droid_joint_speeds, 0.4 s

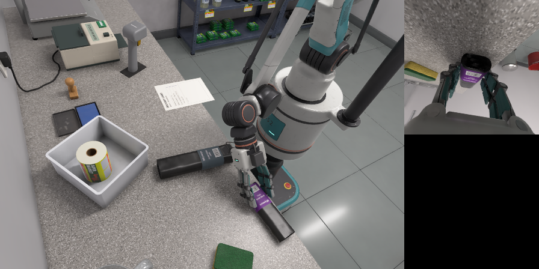R joints -14 35 159 41 81 -80, 490 290 35, -2 67 -74, -100 -2 0, 55. Torso joints 141. Camera 888 479 732, -40 -51 -77, -86 50 12

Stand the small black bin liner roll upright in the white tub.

[0.00, -0.21, -0.21, 0.00, 0.00, 0.00, 0.64, 0.000]
